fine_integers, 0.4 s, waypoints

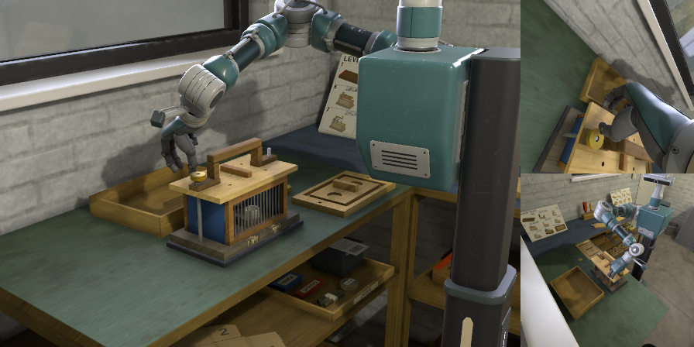R 525 73 1042, -5 -21 -98, 97 -25 1, 33, tips 12 25 124, 24 73 125, 6 73 125, -10 40 66, -21 39 59. Base. Camera -317 1100 1486, 50 -80 -33, -85 -53 -1
52509,7330,104168,23665,18366,-2492,3277,1211,2525,12353,2383,7256,12526,585,7350,12486,-997,4017,6614,-2143,3923,5947,0,0,0

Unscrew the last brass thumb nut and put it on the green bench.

51074,9439,104182,23663,18366,-2480,3727,1714,2033,12463,2381,7261,12524,586,7355,12482,-999,4016,6619,-2122,3933,5949,6,4,4
